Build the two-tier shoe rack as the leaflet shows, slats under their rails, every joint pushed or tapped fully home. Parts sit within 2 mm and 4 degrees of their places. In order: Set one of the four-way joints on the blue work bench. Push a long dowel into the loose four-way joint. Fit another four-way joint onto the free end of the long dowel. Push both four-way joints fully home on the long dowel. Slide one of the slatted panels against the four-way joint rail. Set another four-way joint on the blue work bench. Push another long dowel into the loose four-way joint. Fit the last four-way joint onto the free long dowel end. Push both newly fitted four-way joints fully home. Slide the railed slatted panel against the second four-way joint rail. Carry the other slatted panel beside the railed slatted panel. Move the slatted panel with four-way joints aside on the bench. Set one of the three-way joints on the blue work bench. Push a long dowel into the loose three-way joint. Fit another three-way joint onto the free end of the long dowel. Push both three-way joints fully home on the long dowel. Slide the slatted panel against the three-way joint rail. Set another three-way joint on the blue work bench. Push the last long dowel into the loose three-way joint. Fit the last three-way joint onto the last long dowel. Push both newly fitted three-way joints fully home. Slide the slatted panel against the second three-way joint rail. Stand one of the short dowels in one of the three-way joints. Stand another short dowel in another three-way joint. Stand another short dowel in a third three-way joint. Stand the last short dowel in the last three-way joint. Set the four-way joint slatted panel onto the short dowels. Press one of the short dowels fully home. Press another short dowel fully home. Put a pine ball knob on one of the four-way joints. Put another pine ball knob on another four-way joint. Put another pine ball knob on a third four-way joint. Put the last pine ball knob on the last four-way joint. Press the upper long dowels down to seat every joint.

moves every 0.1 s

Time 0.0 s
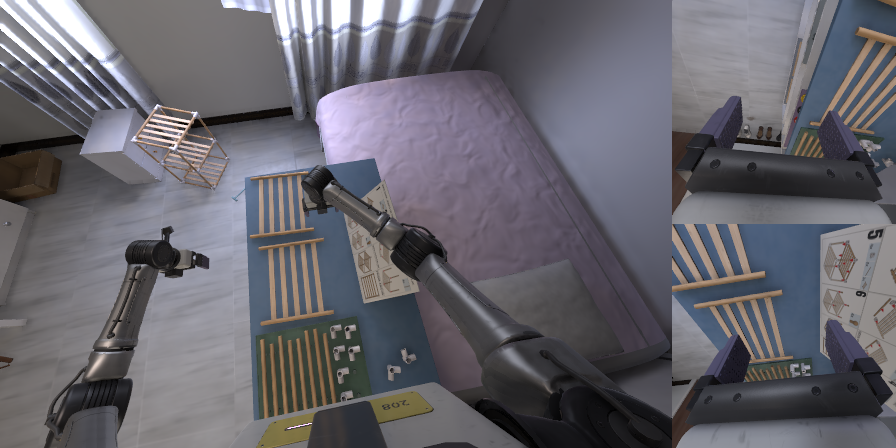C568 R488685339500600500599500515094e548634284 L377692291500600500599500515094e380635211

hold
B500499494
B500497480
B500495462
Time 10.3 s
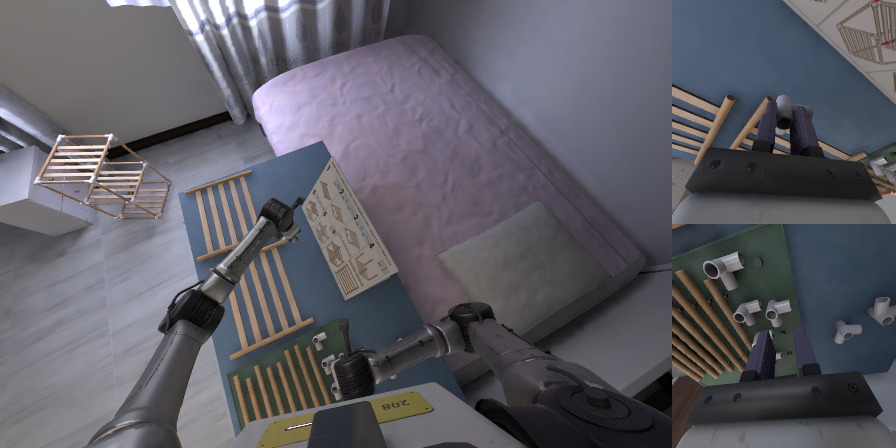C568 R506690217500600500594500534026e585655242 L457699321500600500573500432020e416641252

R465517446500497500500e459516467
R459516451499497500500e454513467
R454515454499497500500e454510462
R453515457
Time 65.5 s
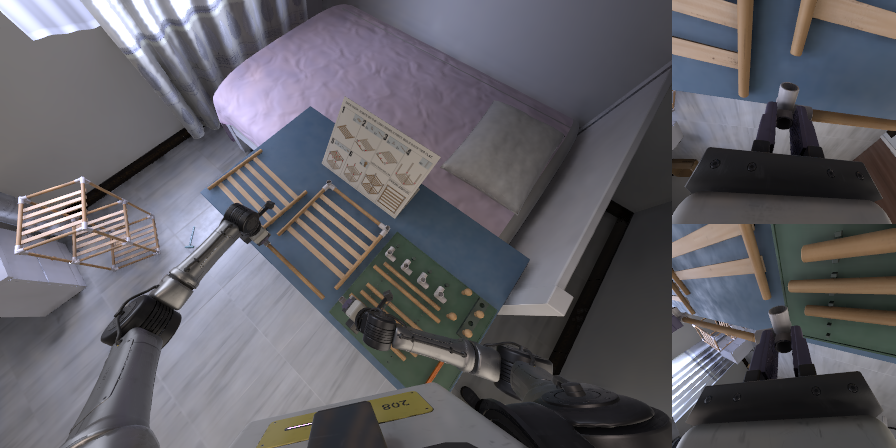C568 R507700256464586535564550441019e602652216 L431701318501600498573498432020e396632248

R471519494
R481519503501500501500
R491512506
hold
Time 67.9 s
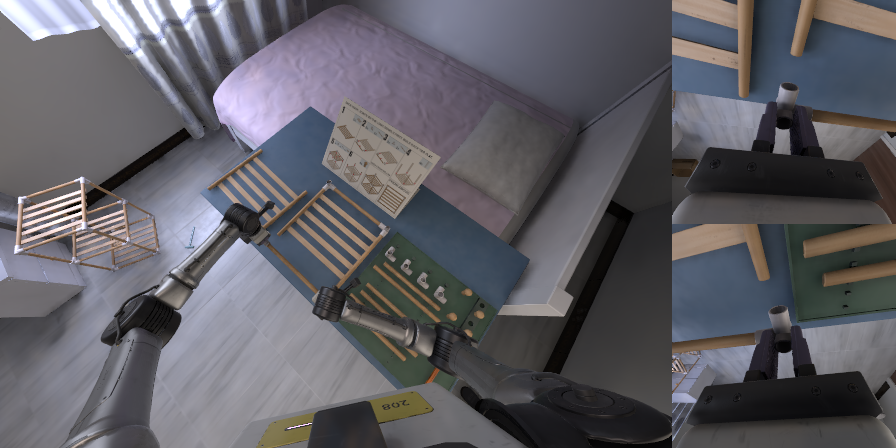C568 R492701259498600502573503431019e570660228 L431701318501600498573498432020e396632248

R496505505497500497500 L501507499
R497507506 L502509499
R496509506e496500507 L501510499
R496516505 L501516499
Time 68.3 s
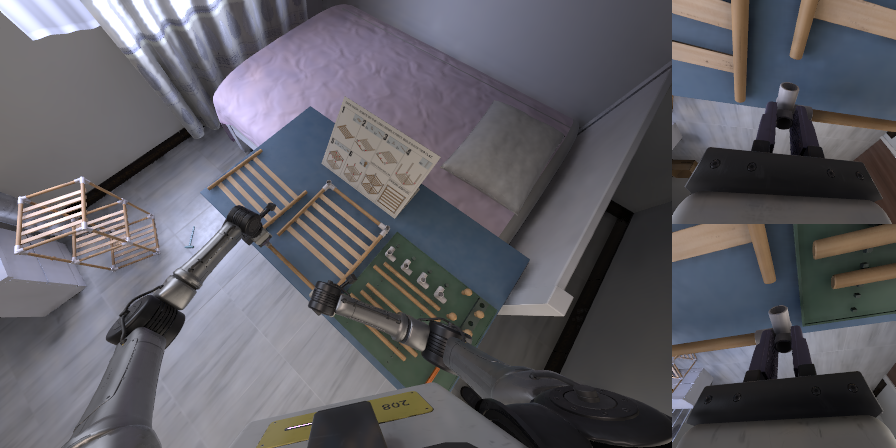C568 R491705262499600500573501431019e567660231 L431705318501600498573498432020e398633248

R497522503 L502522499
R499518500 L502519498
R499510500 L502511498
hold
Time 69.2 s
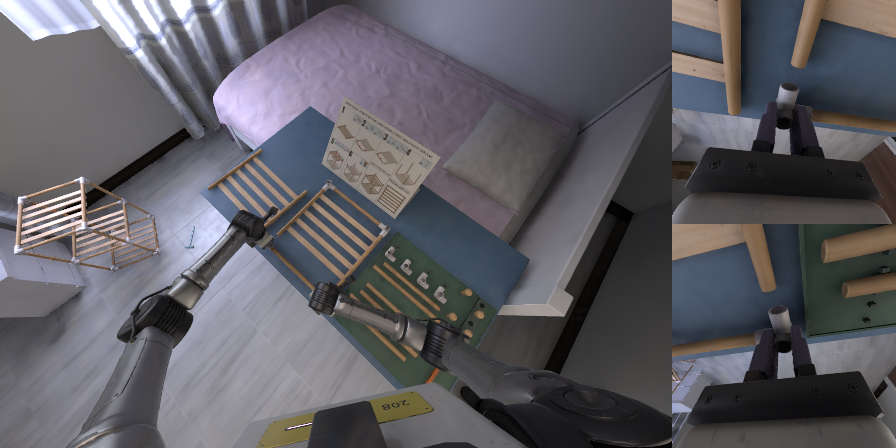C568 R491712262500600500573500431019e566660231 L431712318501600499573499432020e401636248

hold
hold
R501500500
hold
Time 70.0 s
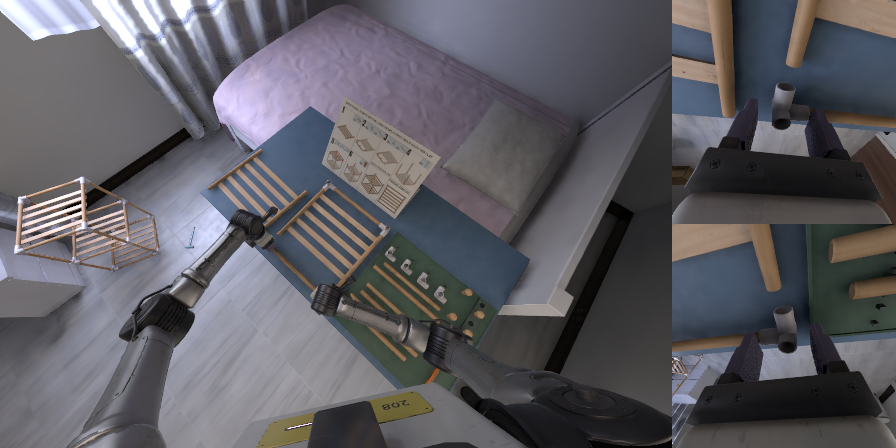C568 R490712263494600506572509432059e568660229 L432712317507600493573490432060e402635249

R498502502509500510500 L502501498491500490500
R498502503509500511500 L503502498491500490500
R498501503508500510500 L503501498492500491500
R496501504506500506500e506499500 L504501496495500494500
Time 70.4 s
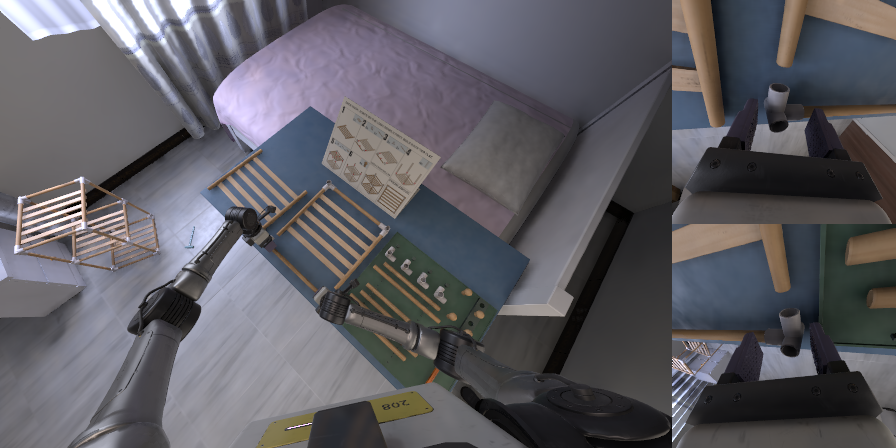C568 R489712264479596519570528434059e574660226 L433712316521596480570471435060e405635253

R493501505 L505501495
R493501507 L506501494
R493500506 L507500493
R492500508 L510501492e497501496
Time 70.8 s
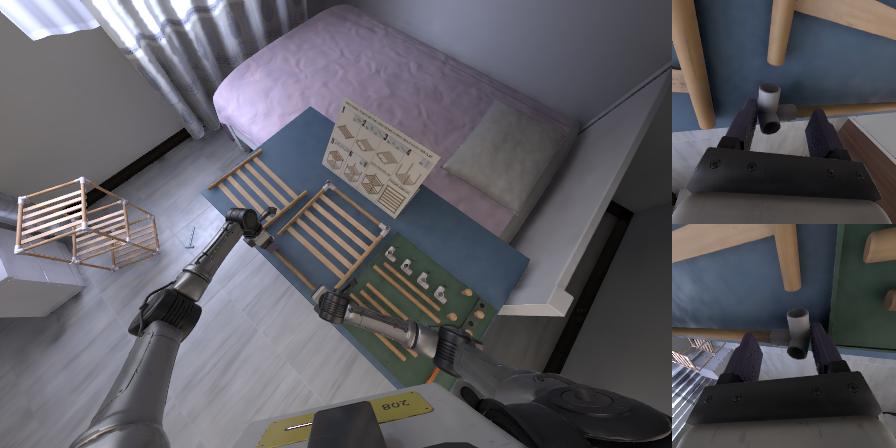C568 R487713265479596520570529434061e573660227 L434712314522595480570470435062e405636251

R489499510 L512502490
R486499512 L515503488
R485499514502500503507 L517503486497501498507
R486498513
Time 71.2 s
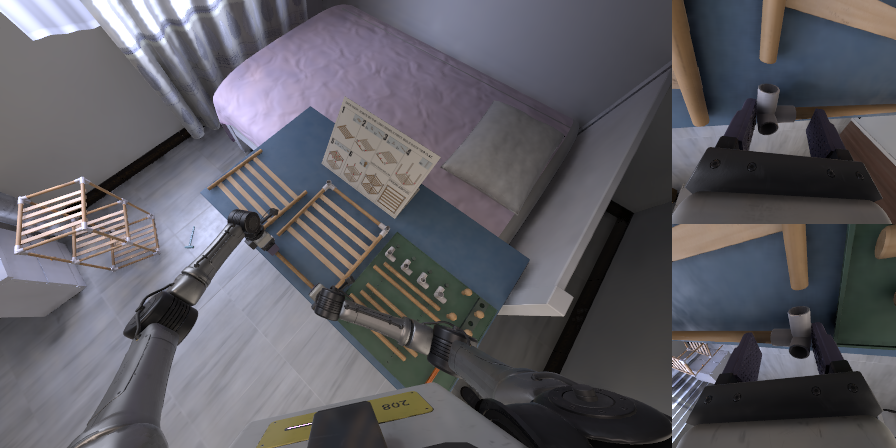C568 R486714267482597518570525434063e570660229 L436712313519596481571473435063e403636250

L513504490
hold
hold
L514504490
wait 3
R494496507 L509504494
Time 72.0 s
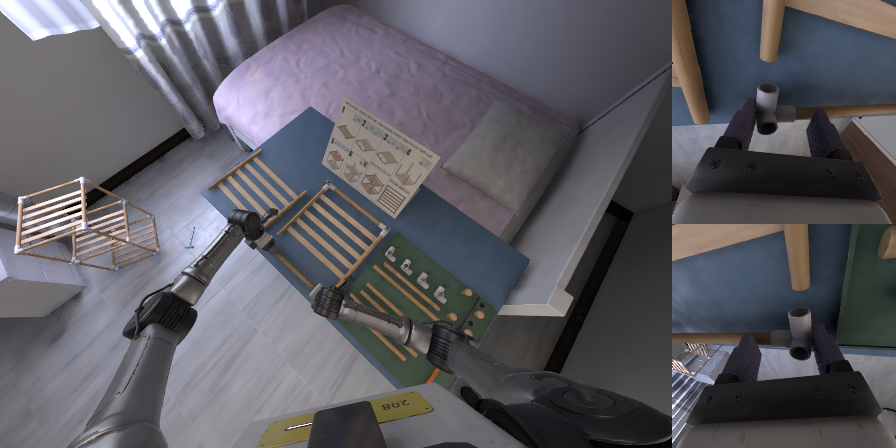C568 R485714267482597517570525434064e569660229 L436712313519596482571474435064e403636250

R499496503 L504504498
R503496499 L500504502
R505497496 L496502505
R505500496 L495500505
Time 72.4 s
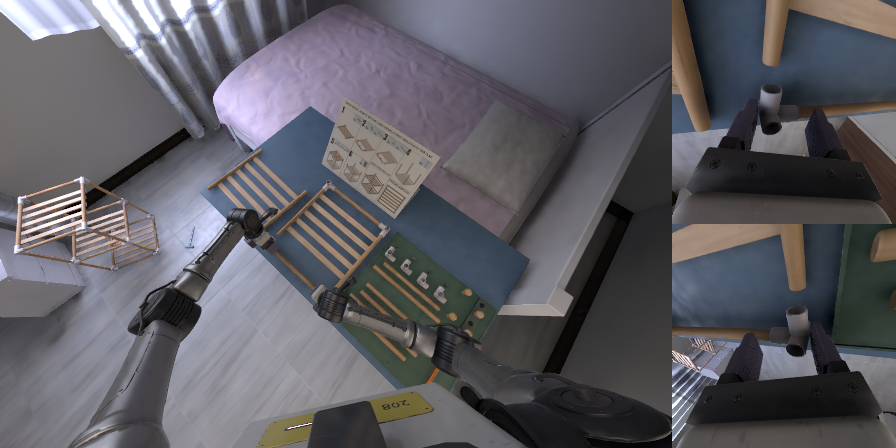C568 R487713266478595520569530434060e573660227 L435713314522595478570469435060e405635252

R502500498 L497499503
hold
hold
hold
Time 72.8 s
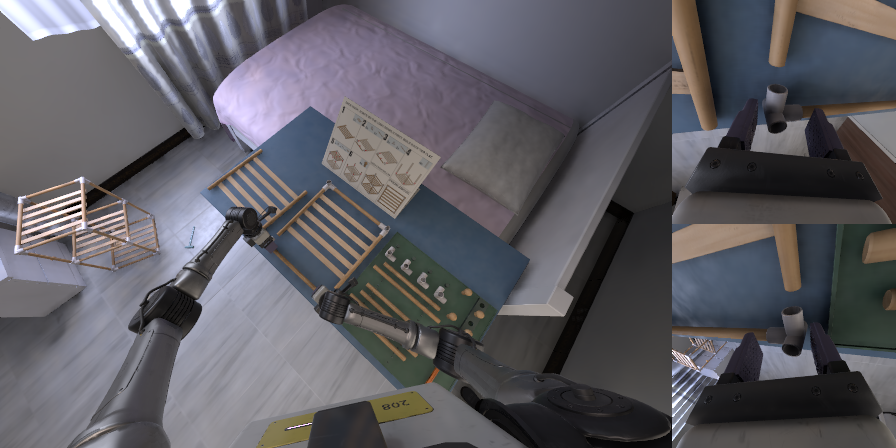C568 R487713265478595521569530435060e573660227 L434712315522595478570469435060e406635253

R501487498 L498488501
R503475500500498500524e506498505 L498475501501501500480
R503469512501492497500e506496520 L504469496504509499500
R504471528502484494500e502494537 L514470488507520499500
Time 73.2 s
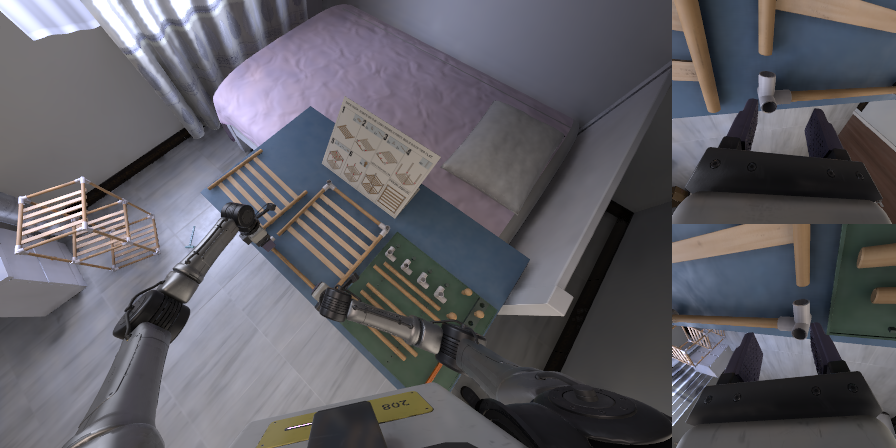C568 R488702268479596520575529441064e575659230 L435703314521596480563471428055e400633251

R503481543503474491500e498490553 L524479480510530499500
R503491555503467488500e494484564 L531489473512538499500
R502497561502464488500e491479565 L534495470512541500500
R502498561501464488500e489475561 L534496469511542500500
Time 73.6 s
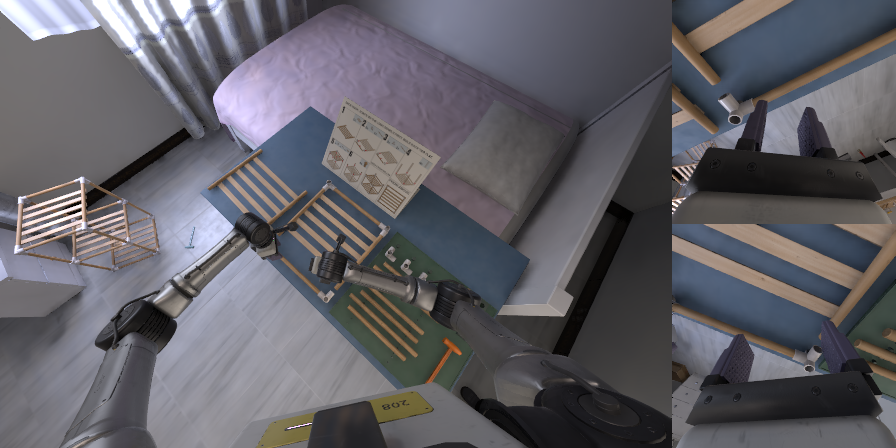C568 R490699292487598514597516484084e574653255 L448697302512599488514486402040e394633245

R502498561500464489500 L534497469510542501500
R501498560499463490500 L534497470509542502500
R501498561498463491500 L533497471508540503500
R502498560498464491500 L531498473507538504500
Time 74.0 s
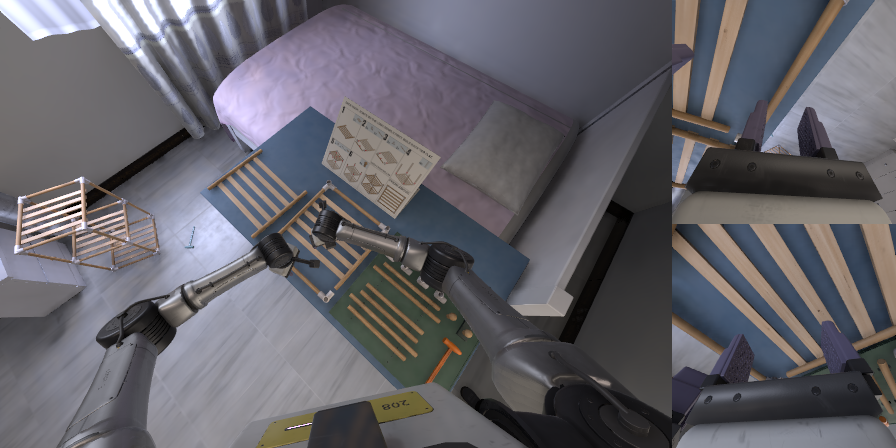C568 R491698318496600507593501537084e567641277 L462696289504600496455498411040e394633245

R501498553498467492500 L525502479505531503500
R501500545498471494500 L517505485503522503500
R501503535498478496500 L508505491501511502500
R501506525498484497500 L503502497
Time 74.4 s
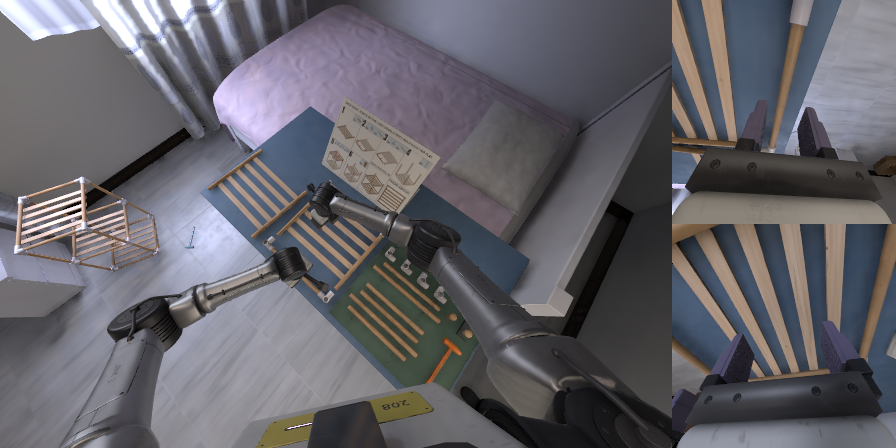C568 R492699336502600503572497569084e557630288 L468698283500600500432500427040e397634247

R500505512499491498500
L500500500500500499500
hold
R501500500 L500500499500500500500
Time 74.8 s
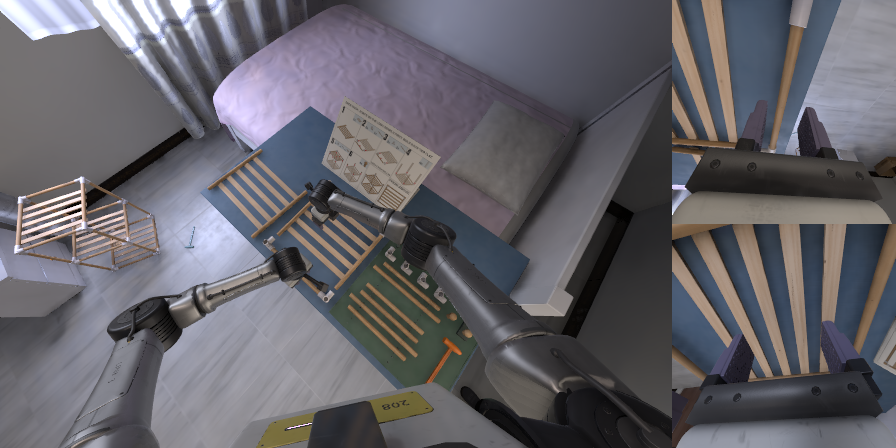C568 R492699337503600503568496573084e553629289 L468697283500600500432500427040e397634247

hold
hold
hold
R507512494 L492510507500500500488
R514523488 L484519514
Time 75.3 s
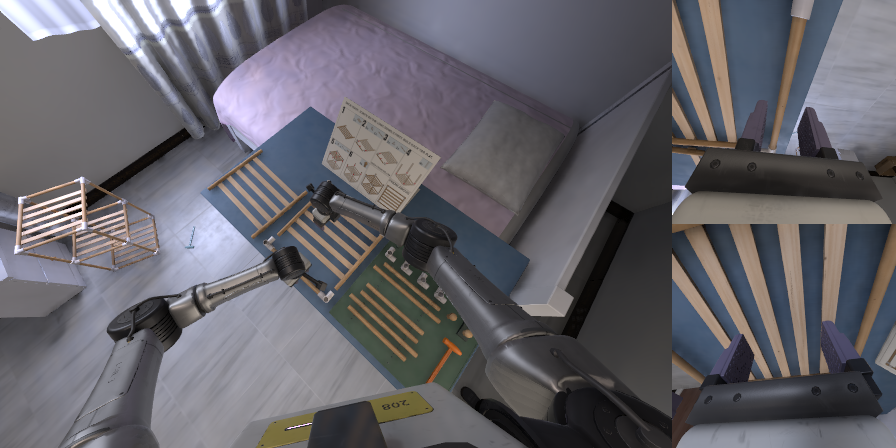C568 R494703336503600503568496573084e554630288 L466700285500600500432500427040e397634247

R518528484 L481523515
R516526486 L483523514
R510526492 L489525509
R503525497 L497525503
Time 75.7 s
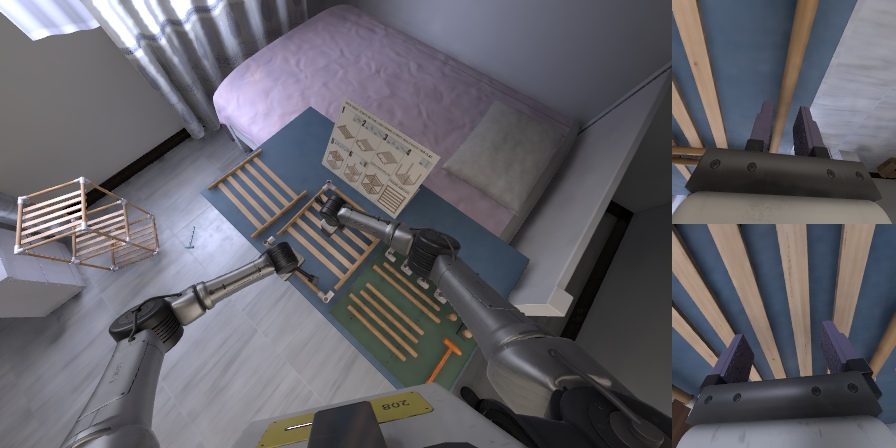C568 R500714331503600503568496573084e558635284 L460711290500600500432500427028e397635246

R500520499 L500520500
R500514500 L500514500
R500507501501501500500
R500502500500501500460 L500502500500500500472
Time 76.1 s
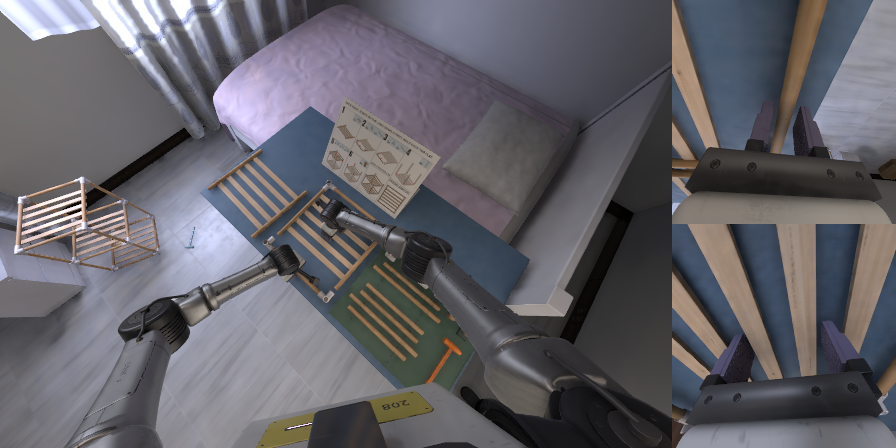C568 R500719331503600503569496572084e554636282 L460716290500600500432500427028e400637246

R500501500500500500460 L500501500
R500501500500500500460
L500501500
R500501501500500500460
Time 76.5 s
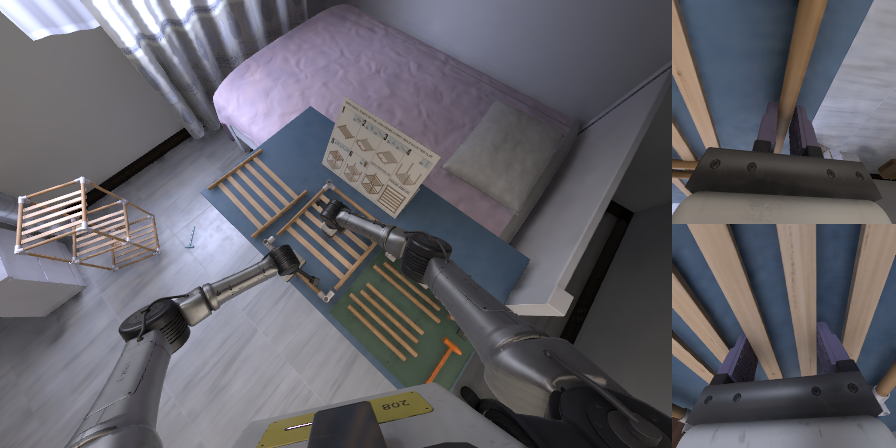C568 R499719331502600503569496572071e554636282 L460716290500600500432500427016e400637246

R501501502501500499460
R500501501501500499490
R500501500500500500490
R501501500501500500490
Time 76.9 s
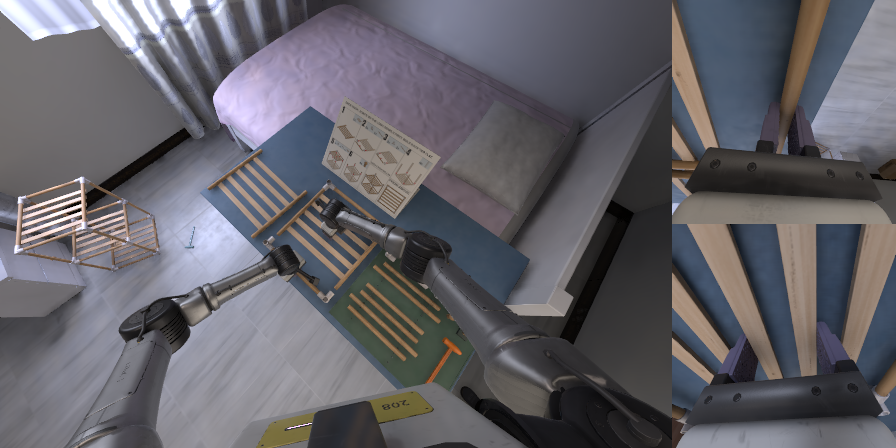C568 R499719331502600503569496572070e553636282 L460716290500600500432500427014e400637246

hold
hold
R500501500
hold
hold
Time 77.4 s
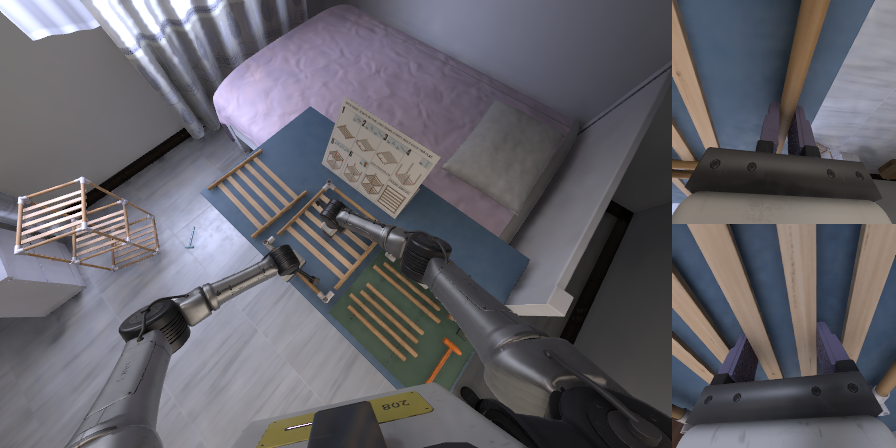C568 R500719331502600503569496572070e553636282 L460716290500600500432500427014e400637246

hold
R500499500e501497503
R500496500501500499500e503497504
R499489499504500497500
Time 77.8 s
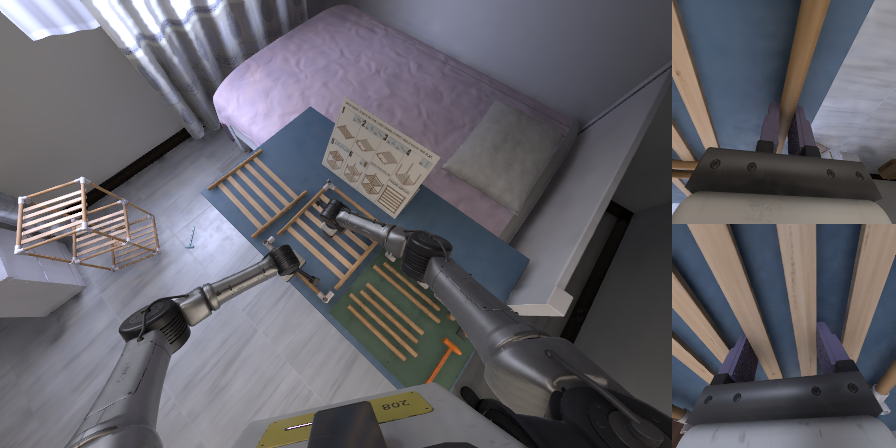C568 R500719331503600503569495572070e554635283 L460716290500600500432500427014e400637246

R497481498507500494500
R495477497508499493500
R494477496508499492500
R494478495508500492500
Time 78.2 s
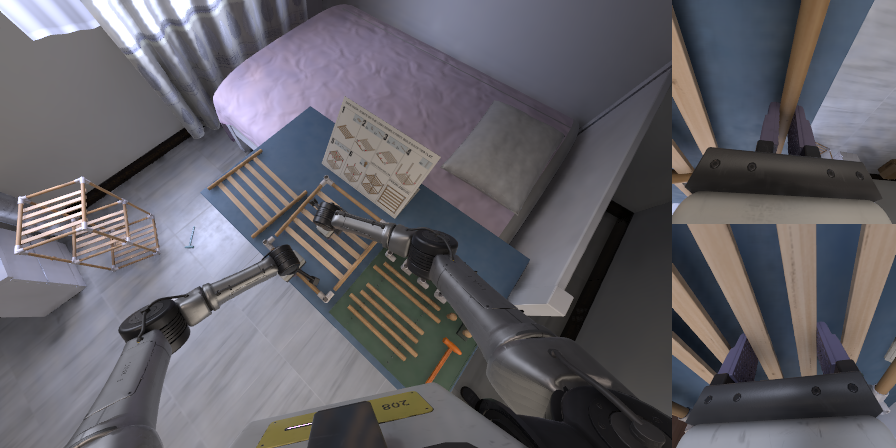C568 R498710330513598514567481572070e557634284 L460716290500600500432500427014e400637246

R494480495508500493500
R496487497505499496500
hold
hold
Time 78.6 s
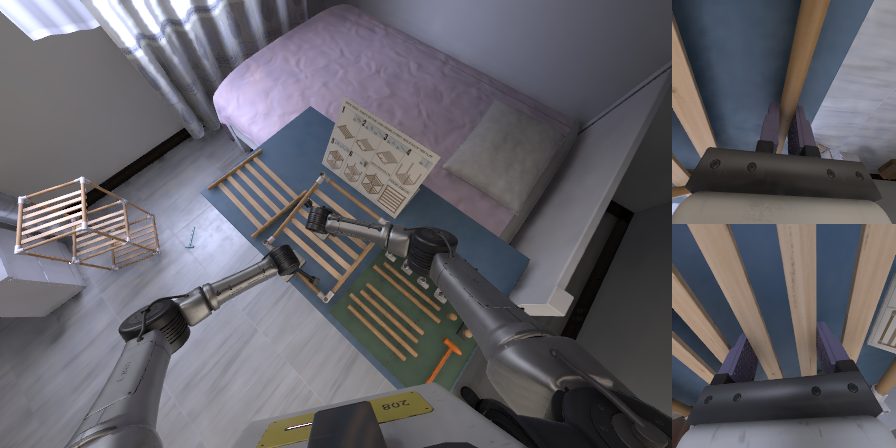C568 R496705328520596522565471570070e557633285 L460716290500600500432500427014e400637246

hold
hold
hold
R498501499
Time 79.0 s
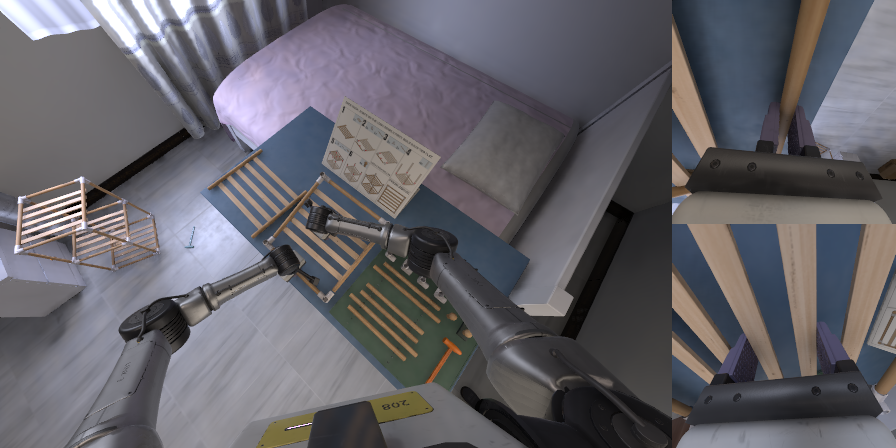C568 R496705328520596521565471570070e557633285 L460716290500600500432500427014e400637246

R497503497
R496502496
R497500497
R499499497
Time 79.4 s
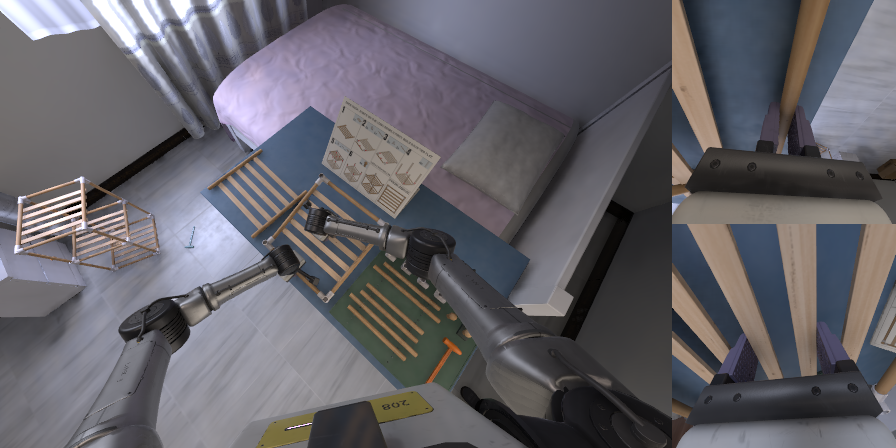C568 R495706327520596522565471570070e556634285 L460716290500600500432500426014e400637246

R500499497
R499499498
R498498500
R496498501
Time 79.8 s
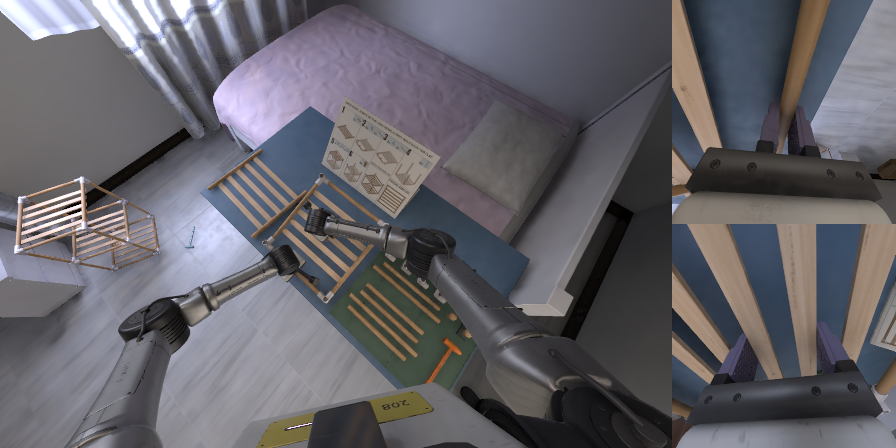C568 R495705327520596522565470570070e556634284 L460716290500600500432500426014e400637246

R496498501
R499497499
R501497497
R501501498497500502500
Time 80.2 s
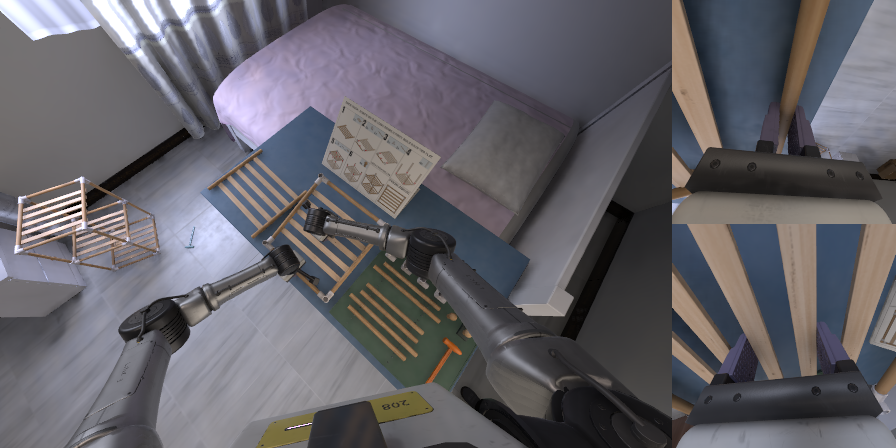C568 R495705327520596522565471570070e556634285 L460716290500600500432500426014e400637246

R499506501495500504500
R498513501492500507500
R498520499490500510500
R499524498489500511500
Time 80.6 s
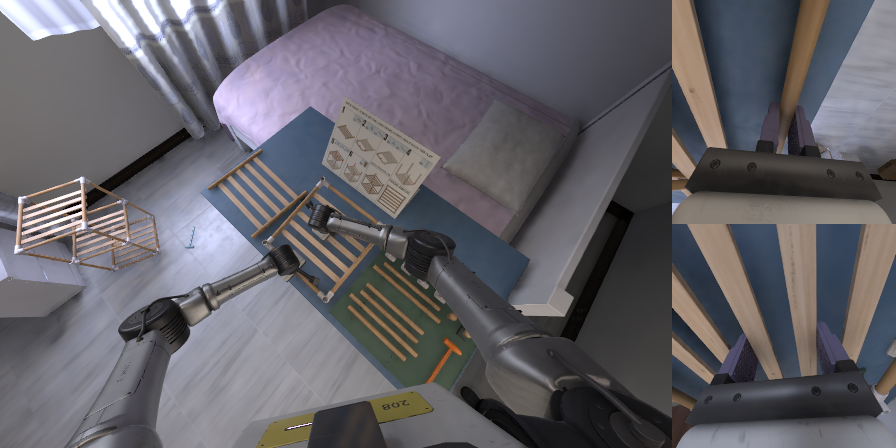C568 R494711327510599511567485572070e556635283 L460716290500600500432500427014e400637246

R498522497490500509500
R495513495494500505500
R493505493
R493501492
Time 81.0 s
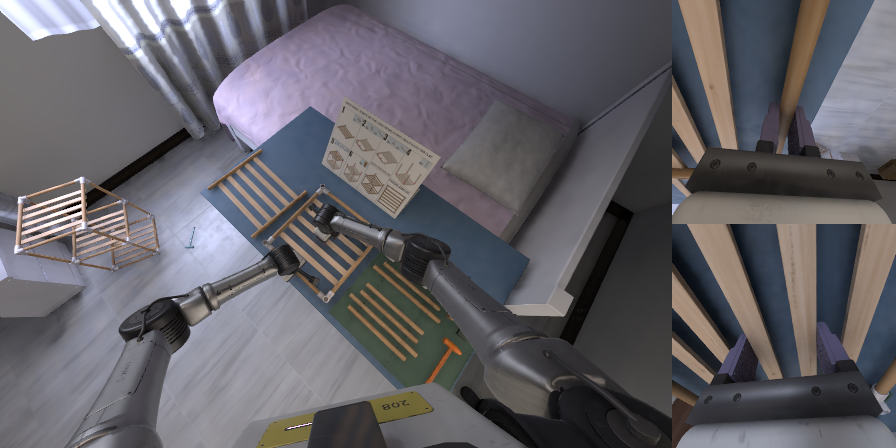C568 R493717325500600501568499573070e553637281 L460716290500600500432500427015e400637246

R493500492
R495501495500500499500
R496502496499500500500
R499502498
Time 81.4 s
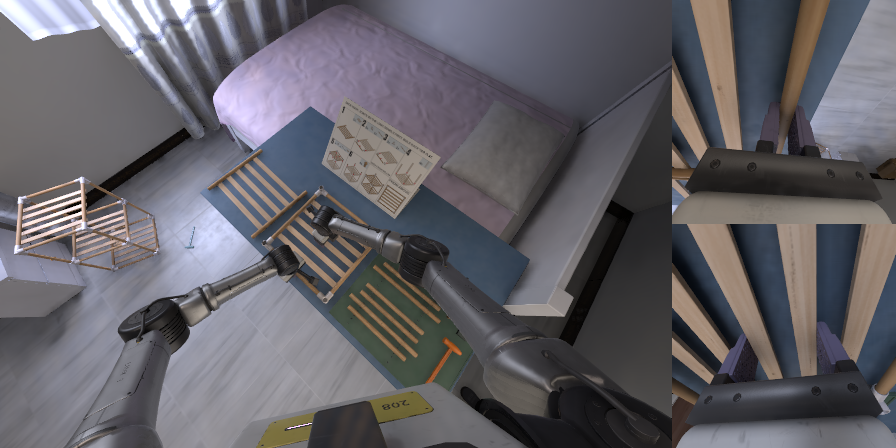C568 R491717323500600500568500573070e552637280 L460716290500600499432499427015e400637246

R501502501499500500500
hold
hold
hold
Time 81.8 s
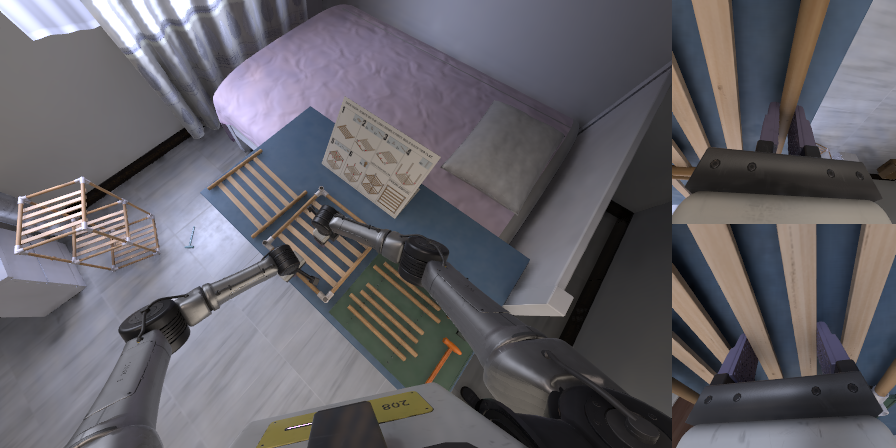C568 R492718324499600499568501573070e552637280 L460716290500600499432499426014e400637246

R500501500500500500514 L501499501501500500520
hold
hold
hold
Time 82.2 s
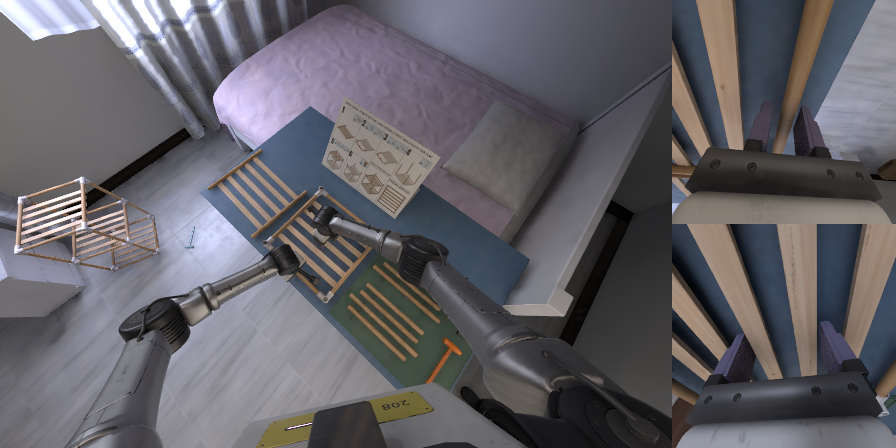C568 R491718324499600500568501573083e552637280 L460716290500600500432500426034e400637246

hold
hold
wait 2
R500487500e509495506 L500489500
R500473500 L500477500
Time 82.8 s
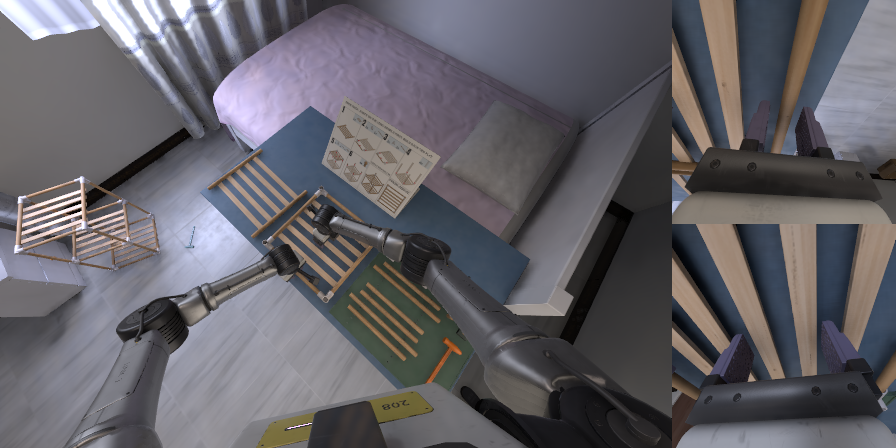C568 R491714323499600500568501573084e553637281 L460713290500600500432500427034e400636246

R500463501 L500468501
R500463500 L500467500
R501475499 L500478499
hold
